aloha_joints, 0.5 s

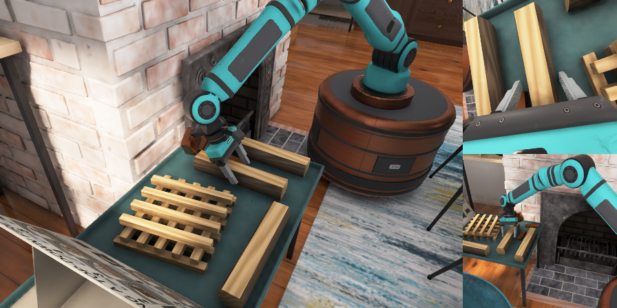R joints 5 51 76 22 74 56, 949 -1 489, -30 39 -87, 92 35 -16, 74. Base. Camera 1478 505 1100, -56 -57 -60, -73 68 3
[0.090, 0.884, 1.332, 0.384, 1.298, 0.981, 0.67, 0.000, 0.000, 0.000]

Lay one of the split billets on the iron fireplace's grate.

[0.091, 0.891, 1.337, 0.389, 1.283, 0.981, 0.40, 0.000, 0.000, 0.000]
